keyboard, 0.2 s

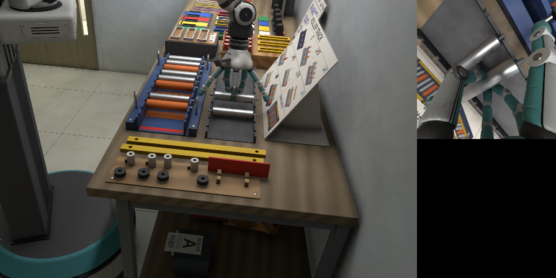R 115 567 1089, -2 98 -20, 10 20 97, 23, tips 0 -21 146, 103 -34 137, 9 17 145, -9 17 145, -104 -34 137. Base. Camera 1425, 3 56 83, 100 -6 0

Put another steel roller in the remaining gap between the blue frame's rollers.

> a16 r33 w3 i1 x14 index -3 1 2 middle 1 0 1 little 4 1 2
